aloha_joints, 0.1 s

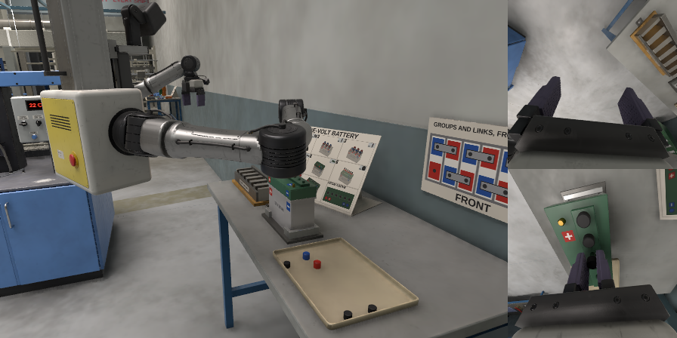R joints 77 77 -69 117 91 -99 -22, 420 -416 200, 0 0 -100, 88 -48 0, 16. L joints 100 39 -71 88 97 -115 52, 548 232 368, 0 0 -100, 0 -100 0, 94. Torso joints 280. Base. Camera -394 -1016 477, 70 66 -27, 68 -74 -3
[1.737, 0.677, -1.241, 1.540, 1.699, -2.006, 0.914, 1.00, 1.342, 1.349, -1.204, 2.036, 1.590, -1.723, -0.388, 0.17, 0.280, 0.000, 0.000, 0.000]

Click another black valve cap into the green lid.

[1.737, 0.677, -1.241, 1.541, 1.700, -2.006, 0.914, 1.00, 1.332, 1.352, -1.209, 2.036, 1.582, -1.711, -0.391, 0.09, 0.280, 0.000, 0.000, 0.000]
